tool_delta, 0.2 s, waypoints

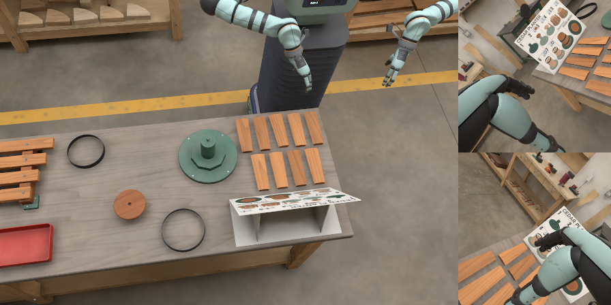R 327 1236 935, 13 99 6, 45 0 -89, 81, tips 13 -10 103, 18 89 104, 3 90 105. L 655 1237 973, -13 99 3, 23 0 97, 81, tips 13 10 103, 18 -89 104, 3 -89 105. Base. Camera 2381, 4 89 45, 100 -4 0

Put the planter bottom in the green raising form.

R502501500500500500500i500500500 L498500500500500498500 B500488516
